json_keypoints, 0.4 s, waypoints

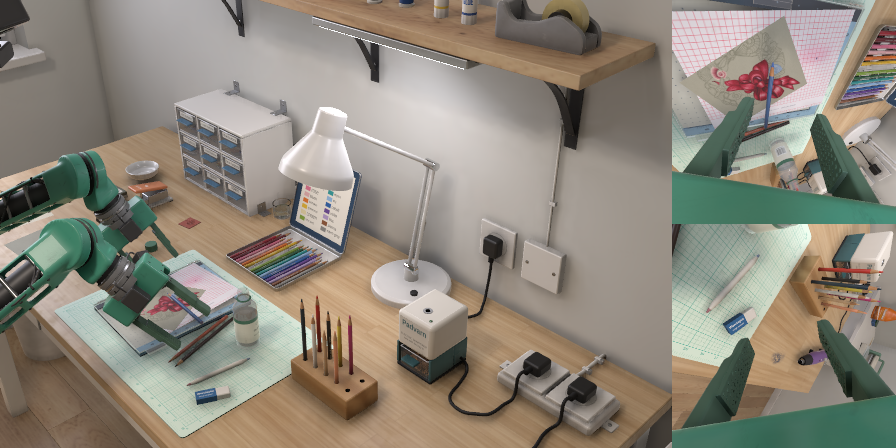R 450 -50 140, 72 -6 -69, 68 21 70, 70. L 348 210 101, 48 3 -88, 76 50 42, 63. Base. Camera 693 -1122 956, 1 86 -50, 100 -3 -3
{"right": {"points": [363.5, -43.3, 223.3, 419.2, -59.5, 109.0, 480.8, -40.4, 171.7]}, "left": {"points": [290.9, 206.6, 206.8, 379.2, 230.7, 118.8, 316.7, 189.5, 83.7]}, "base": [0.0, 0.0, 0.000]}

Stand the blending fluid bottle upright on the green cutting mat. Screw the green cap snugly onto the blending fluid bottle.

{"right": {"points": [343.5, 8.5, 190.4, 418.9, -24.9, 92.4, 462.6, 30.3, 148.4]}, "left": {"points": [282.0, 279.0, 204.3, 341.3, 316.0, 100.7, 304.2, 259.3, 82.9]}, "base": [0.1, 0.0, 0.000]}
